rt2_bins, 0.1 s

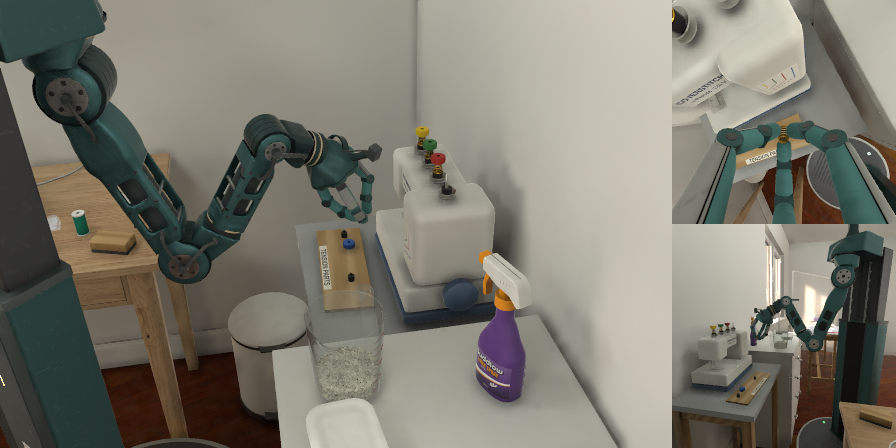R 406 -284 222, 32 -28 -91, -92 15 -37, 11, tips 0 -14 152, 11 6 152, -13 8 152. Base. Camera -475 -979 909, 64 55 -53, 62 -78 -5

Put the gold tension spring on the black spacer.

0 134 120 144 126 128 131 255 128 128 128 129 129 128 127 129 128 128 128 128
